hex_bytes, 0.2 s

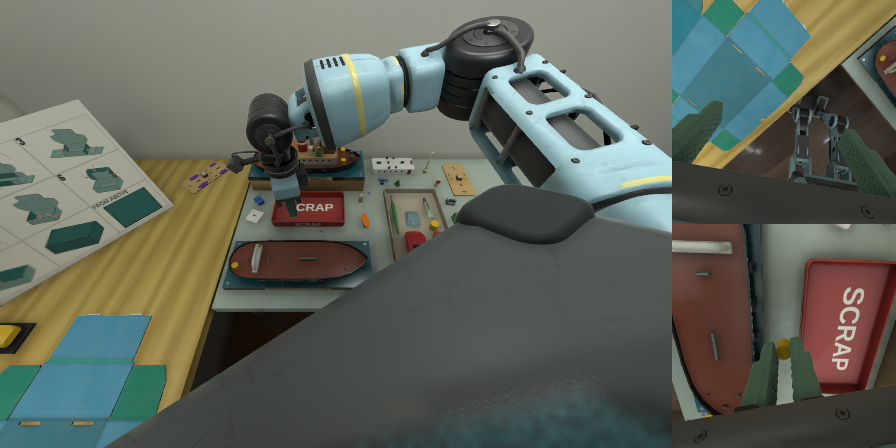R -103 406 336, 1 100 0, -25 0 97, 13. L -408 117 15, 0 100 0, 84 0 54, 110. Base. Head -32 54. Camera 519, 0 81 58, 100 0 0

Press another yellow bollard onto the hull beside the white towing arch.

ABC7467CA800800800EAC800800800800800800000800800800800800
